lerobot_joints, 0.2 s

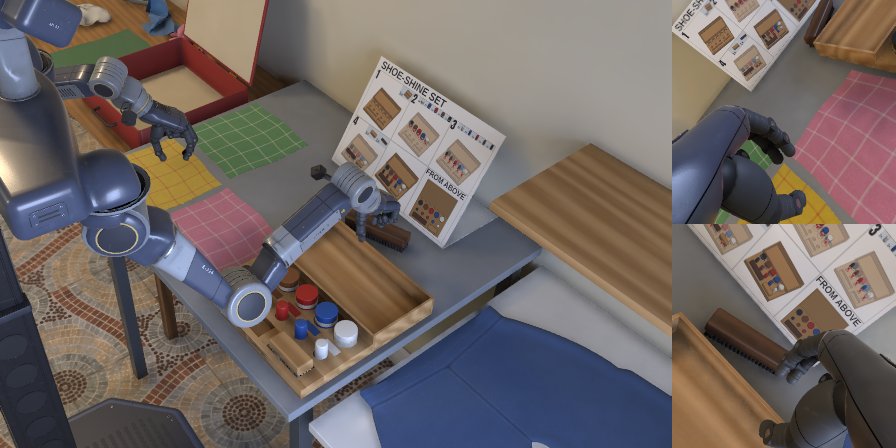R joints 19 43 -24 72 27 -76 -14, 632 -198 123, -1 0 -100, 94 34 -1, 46, tips 15 16 125, 23 77 126, 6 77 125, -10 40 66, -21 39 60. L joints 83 62 -94 136 49 -75 31, 363 193 183, 0 -1 -100, -94 33 0, 35, tips 15 -22 125, 24 -71 125, 6 -72 126, -10 -40 66, -22 -39 60. Torso joints 664. Base. Camera -196 -1164 1290, 45 59 -67, 82 -58 4
{"right_j1.pos": 19.5, "right_j2.pos": 43.4, "right_j3.pos": -24.0, "right_j4.pos": 71.7, "right_j5.pos": 27.0, "right_j6.pos": -76.1, "right_j7.pos": -14.3, "right_grip.pos": 48, "right_thumb_x.pos": 15.3, "right_thumb_y.pos": 16.1, "right_thumb_z.pos": 124.5, "right_index_x.pos": 23.2, "right_index_y.pos": 77.2, "right_index_z.pos": 125.6, "right_middle_x.pos": 5.9, "right_middle_y.pos": 77.5, "right_middle_z.pos": 125.2, "right_ring_x.pos": -9.7, "right_ring_y.pos": 40.1, "right_ring_z.pos": 66.3, "right_little_x.pos": -21.0, "right_little_y.pos": 38.7, "right_little_z.pos": 59.9, "left_j1.pos": 83.3, "left_j2.pos": 61.6, "left_j3.pos": -93.7, "left_j4.pos": 136.2, "left_j5.pos": 48.7, "left_j6.pos": -75.3, "left_j7.pos": 30.6, "left_grip.pos": 36, "left_thumb_x.pos": 14.9, "left_thumb_y.pos": -21.8, "left_thumb_z.pos": 124.5, "left_index_x.pos": 24.1, "left_index_y.pos": -71.1, "left_index_z.pos": 125.5, "left_middle_x.pos": 6.3, "left_middle_y.pos": -71.9, "left_middle_z.pos": 125.6, "left_ring_x.pos": -9.9, "left_ring_y.pos": -40.2, "left_ring_z.pos": 66.1, "left_little_x.pos": -21.6, "left_little_y.pos": -39.1, "left_little_z.pos": 59.6, "t1.pos": 663.5, "forward.pos": 0.0, "left.pos": 0.0, "turn_left.pos": 0.0}

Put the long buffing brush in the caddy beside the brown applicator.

{"right_j1.pos": 14.7, "right_j2.pos": 50.7, "right_j3.pos": -23.5, "right_j4.pos": 59.0, "right_j5.pos": 29.4, "right_j6.pos": -70.5, "right_j7.pos": -16.7, "right_grip.pos": 48, "right_thumb_x.pos": 15.2, "right_thumb_y.pos": 16.4, "right_thumb_z.pos": 124.5, "right_index_x.pos": 23.2, "right_index_y.pos": 77.2, "right_index_z.pos": 125.5, "right_middle_x.pos": 5.9, "right_middle_y.pos": 77.5, "right_middle_z.pos": 125.2, "right_ring_x.pos": -9.8, "right_ring_y.pos": 40.4, "right_ring_z.pos": 65.7, "right_little_x.pos": -20.7, "right_little_y.pos": 38.7, "right_little_z.pos": 60.0, "left_j1.pos": 83.4, "left_j2.pos": 61.7, "left_j3.pos": -93.7, "left_j4.pos": 136.2, "left_j5.pos": 48.8, "left_j6.pos": -75.3, "left_j7.pos": 30.6, "left_grip.pos": 36, "left_thumb_x.pos": 15.0, "left_thumb_y.pos": -21.6, "left_thumb_z.pos": 124.5, "left_index_x.pos": 24.0, "left_index_y.pos": -71.2, "left_index_z.pos": 125.5, "left_middle_x.pos": 6.8, "left_middle_y.pos": -71.9, "left_middle_z.pos": 125.5, "left_ring_x.pos": -9.9, "left_ring_y.pos": -40.2, "left_ring_z.pos": 66.0, "left_little_x.pos": -21.2, "left_little_y.pos": -39.2, "left_little_z.pos": 59.1, "t1.pos": 663.5, "forward.pos": 0.0, "left.pos": 0.0, "turn_left.pos": 0.0}
